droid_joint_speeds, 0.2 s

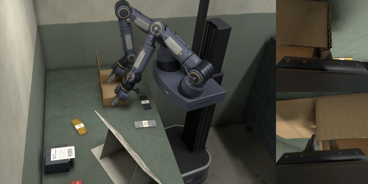R joints 2 52 -23 134 -3 -48 -3, 417 -289 39, 62 -12 -78, 19 98 0, 36. L joints -66 81 -40 106 -23 -14 66, 475 -60 27, 55 -12 -83, 22 98 0, 9. Torso joints 578. Base. Camera 977 1318 1307, -34 -70 -63, -91 41 4

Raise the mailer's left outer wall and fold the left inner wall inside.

[-0.37, -0.17, 0.01, 0.08, 0.38, 0.34, -0.08, 0.67, 0.00, 0.00, 0.00, 0.00, 0.01, 0.00, 0.00, 1.00, 0.001, 0.000, 0.000, 0.00]
